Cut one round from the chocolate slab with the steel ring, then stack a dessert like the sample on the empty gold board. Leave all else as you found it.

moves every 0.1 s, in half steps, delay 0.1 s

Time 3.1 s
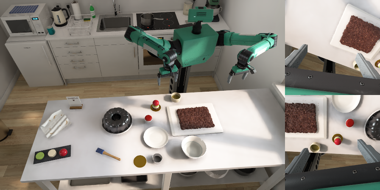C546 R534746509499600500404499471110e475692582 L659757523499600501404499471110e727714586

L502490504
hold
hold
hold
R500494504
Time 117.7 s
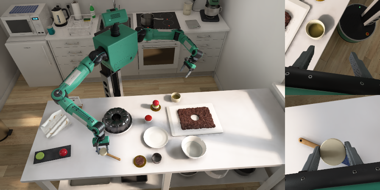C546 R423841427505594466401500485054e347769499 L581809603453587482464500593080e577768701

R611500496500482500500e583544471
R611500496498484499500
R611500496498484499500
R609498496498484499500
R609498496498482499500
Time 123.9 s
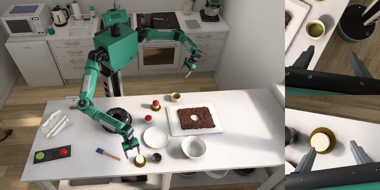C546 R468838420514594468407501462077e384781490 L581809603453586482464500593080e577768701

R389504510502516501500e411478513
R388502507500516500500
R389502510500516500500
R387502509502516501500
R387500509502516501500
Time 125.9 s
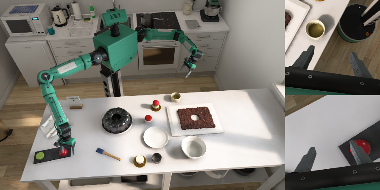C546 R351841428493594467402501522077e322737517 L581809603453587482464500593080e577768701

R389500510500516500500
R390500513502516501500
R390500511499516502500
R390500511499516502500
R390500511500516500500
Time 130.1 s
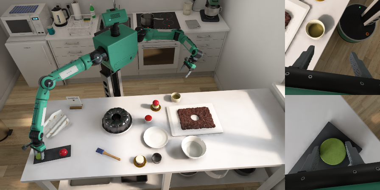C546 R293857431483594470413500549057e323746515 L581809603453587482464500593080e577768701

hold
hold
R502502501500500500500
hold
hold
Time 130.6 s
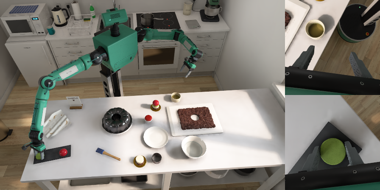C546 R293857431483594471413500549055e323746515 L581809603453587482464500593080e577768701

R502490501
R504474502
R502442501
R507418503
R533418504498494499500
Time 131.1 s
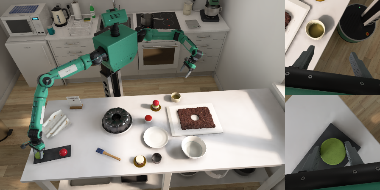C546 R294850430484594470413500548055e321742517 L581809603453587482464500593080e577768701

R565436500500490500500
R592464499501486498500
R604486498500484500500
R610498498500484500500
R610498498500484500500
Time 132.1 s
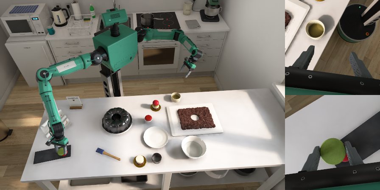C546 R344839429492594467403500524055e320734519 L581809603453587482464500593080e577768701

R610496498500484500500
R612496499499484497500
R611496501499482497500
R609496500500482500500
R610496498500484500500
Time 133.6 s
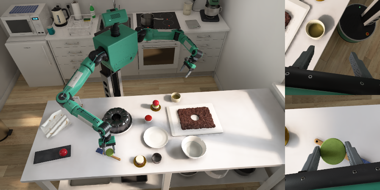C546 R432839425508594467402501479055e351771498 L581809603453587482464500593080e577768701

R610496498498484499500
R607496499498484499500
R609496500498484499500
R607496501497484501500e599514484
R602496501500484500500
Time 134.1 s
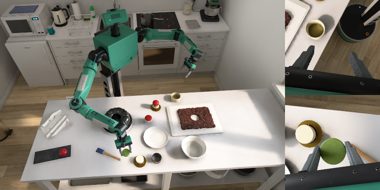C546 R464839424513594468407500464055e379781491 L581809603453587482464500593080e577768701

R592494499500486500500
R565498500498490499500
R539496502498494499500
R514498502
hold
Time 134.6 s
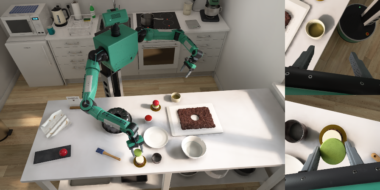C546 R480839424515594469410500456055e392782490 L581809603453586482464500593080e577768701

hold
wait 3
R497496501
R496496500
hold
hold
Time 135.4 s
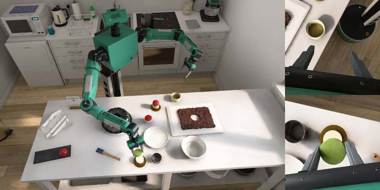C546 R480838424515594469410500456055e393782490 L581809603453587482464500593080e577768701

hold
R502510495
R508522486
R513534481
R512540479
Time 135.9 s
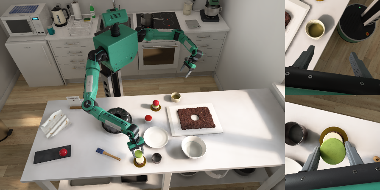C546 R481842421515594469410500456055e395783491 L581809603453587482464500593080e577768701

R507538488
R502528496
R497514501
hold
hold
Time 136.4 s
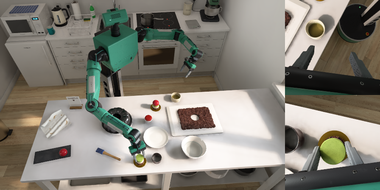C546 R483850419515594469410500456055e401786492 L581809603453587482464500593080e577768701

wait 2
R499500502
R499502502
R497504501
R497504501
R499504502
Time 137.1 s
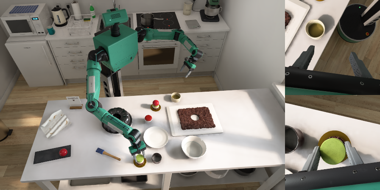C546 R483850419515594469410500456055e401786492 L581809603453587482464500593080e577768701

R499502502
R499504502
R497506501
R497498501
hold
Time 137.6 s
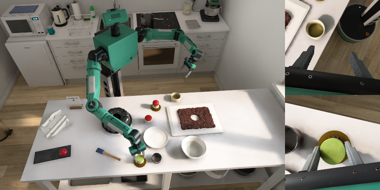C546 R483851419515594469410500456055e402786492 L581809603453586482464500593080e577768701

hold
hold
hold
hold
R499498502500500500523
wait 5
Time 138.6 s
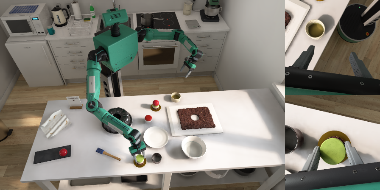C546 R483851419515594469410500456055e402786492 L581809603453587482464500593080e577768701

hold
hold
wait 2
R497484501
R495466502
R490438502
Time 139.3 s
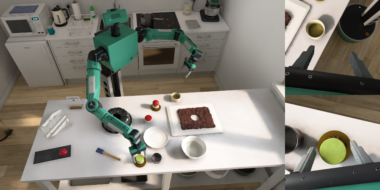C546 R483850419515594469410500456078e401786492 L581809603453587482464500593080e577768701

R478422506
R447432507500506500500
R416456511500514500500
R393482514500518500500
R385500517502518501500e405488508
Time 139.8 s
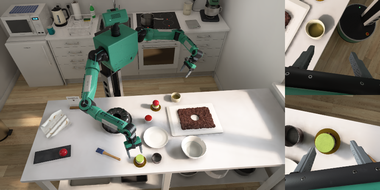C546 R473835420514594468408500461078e388781490 L581809603453586482464500593080e577768701

R383506516503516499500e403482512
R386506515501516498500
R385506517500518500500
R385506517502518501500
R385506517502518501500
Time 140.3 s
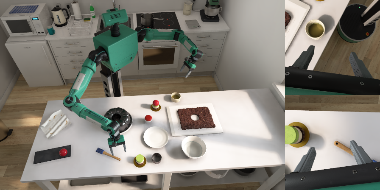C546 R443835424509594466403501476078e361776495 L581809603453586482464500593080e577768701

R385506517502518501500
R385506517500516500500
R385506517500516500500
R385506519502518501500
R385504519502518501500
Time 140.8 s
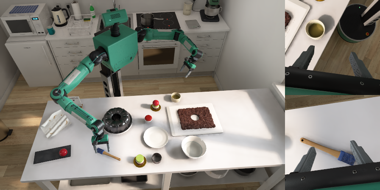C546 R413837429503594465400500491078e339764503 L581809603453587482464500593080e577768701

R385504517500516500500
R385504517500516500500
R387504518500518500500
R385504519502518501500
R386506520502518501500
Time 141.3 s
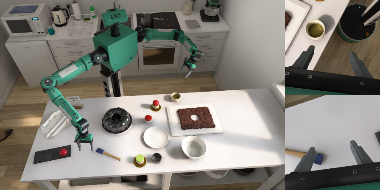C546 R383839433498594465400500507078e326746512 L581809603453587482464500593080e577768701

R385504517500518500500
R385504517500518500500e482454527
R387504518500516500500e485462524
R393504519500516500500e489468519
R403502516500514500500e494472515
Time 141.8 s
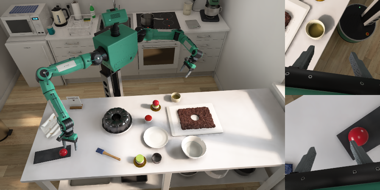C546 R353840438493594466403501523078e320732520 L581809603453587482464500593080e577768701

R429502512500510500500e495482511
R457502509500506500500e498492505
R478498506e499498502
Re500500500
hold
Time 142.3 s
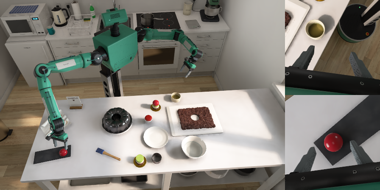C546 R337841440490594467405501530078e319727523 L581809603453587482464500593080e577768701

hold
hold
hold
R501498503
R503498503
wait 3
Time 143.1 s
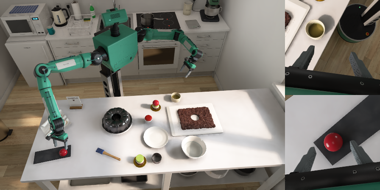C546 R337841440490594467405501530078e319727523 L581809603453587482464500593080e577768701

R498508499500502500497
R498520495
R496536489
R495548487
R496550489
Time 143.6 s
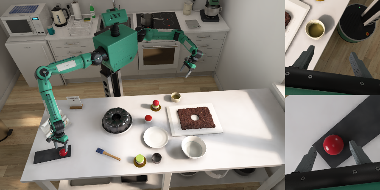C546 R336847438490594467405501531075e320730520 L581809603453587482464500593080e577768701

R498542495
R498530499
R498522504
R500512504
R501502503
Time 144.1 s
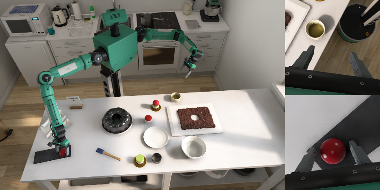C546 R336857437490594468405501531075e322738516 L581809603453587482464500593080e577768701

hold
R499496502500500500497
R499496502500500500496
hold
R501498503500500500497
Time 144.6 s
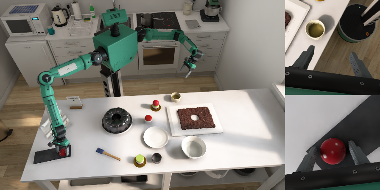C546 R336857437490594468405501531071e322739516 L581809603453587482464500593080e577768701

hold
R499498502500500500497
hold
R499498502499500502497
hold
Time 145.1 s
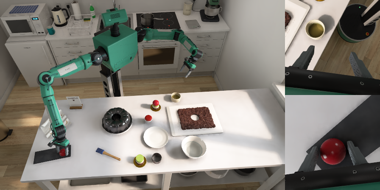C546 R336857437489594468405500531062e322739516 L581809603453587482464500593080e577768701

R500496504500498500497
R500496504
R499498502500500500497
R499498502
R499498502498500499497
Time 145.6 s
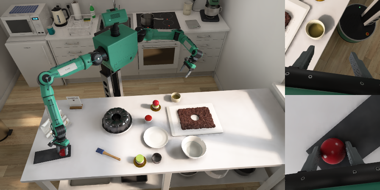C546 R336857437489594468405500531057e322739516 L581809603453587482464500593080e577768701

hold
R499498502500500500500
hold
hold
R501484503
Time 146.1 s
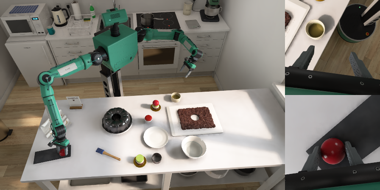C546 R336857437490594468405500531055e322739516 L581809603453587482464500593080e577768701

R501466503
R502438501
R510418502
R539420500500494500500
R571440496500488500500
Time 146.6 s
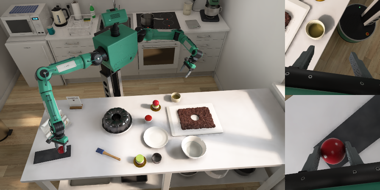C546 R338844437490594467405500530055e320731520 L581809603453587482464500593080e577768701

R597466493500484500500
R607486490500484500500
R613494491500482500500
R612494493498482499500
R612494493498482499500
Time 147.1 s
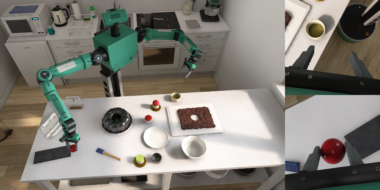C546 R364838434494594466401500516055e321735517 L581809603453587482464500593080e577768701

R614494493500482500500
R614494493500482500500
R614494493499482497500
R612494493499484497500
R611494492500484500500
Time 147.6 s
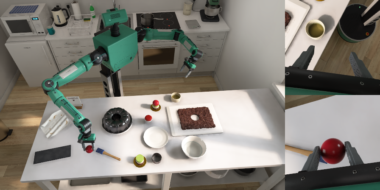C546 R398837431501594466400501498055e331755508 L581809603453587482464500593080e577768701

R612494493499482502500e563564462
R614494493498482499500e569560463
R615492492498482499500
R612494495498482499500
R612492493498482499500
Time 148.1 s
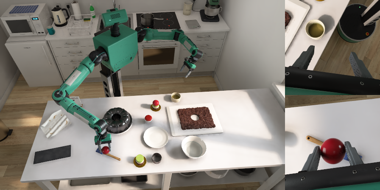C546 R425836428506594466401500484055e344768500 L581809603453587482464500593080e577768701

R612494495500482500500
R614494493500482500500
R612494493498484499500
R612494493498484499500
R610494494498482499500
